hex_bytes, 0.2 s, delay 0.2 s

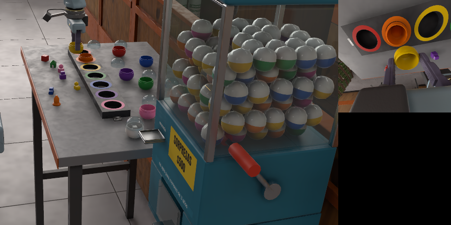R -279 619 1799, 0 100 0, 34 0 -94, 48. Base. Camera 703, 3 43 90, 100 -8 0

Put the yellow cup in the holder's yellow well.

8878EB8728008008005E6800800800
